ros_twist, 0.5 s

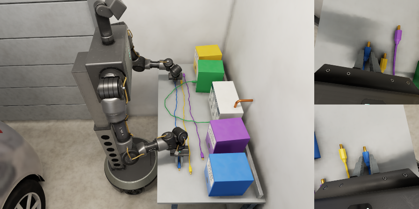R 388 -384 18, -4 -45 -89, -100 8 0, 17. L 444 385 18, 4 45 -89, 100 -8 0, 17. Base. Camera 277 -959 1234, 0 66 -75, 100 -5 -4

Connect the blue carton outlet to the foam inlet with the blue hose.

right_twist: {linear: {x: 0.010, y: 0.005, z: 0.043}, angular: {x: -0.01, y: -0.10, z: 0.23}}
right_gripper: {position: 0.000}
left_twist: {linear: {x: 0.011, y: -0.046, z: 0.059}, angular: {x: 0.00, y: 0.00, z: -0.23}}
left_gripper: {position: 0.000}
cmd_vel: {linear: {x: 0.000, y: 0.000}, angular: {z: 0.000}}
